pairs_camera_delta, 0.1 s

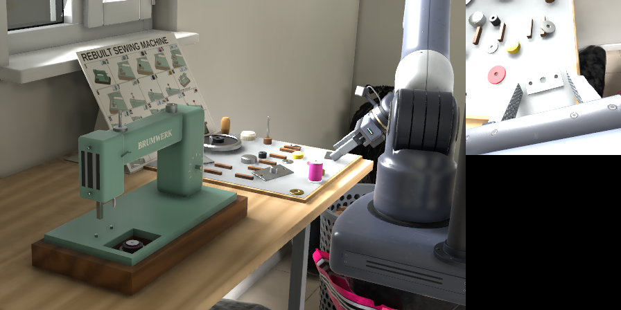R 262 -10 1878, -73 58 36, 24 -28 93, 72. Base. Camera 558, 4 -95 -29

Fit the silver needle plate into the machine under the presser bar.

position x=-1 y=+1 z=+0 grip=-40 | base forward=+0 left=+0 turn_left=+0.0
